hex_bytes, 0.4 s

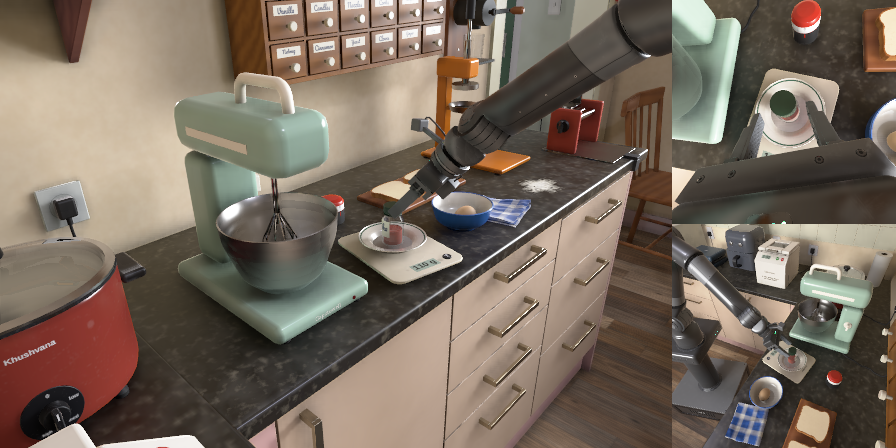R 115 397 922, -57 75 33, 49 0 87, 61. Camera 510, -2 43 90, 100 4 0

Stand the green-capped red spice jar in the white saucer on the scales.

92D7F34188727F979871C
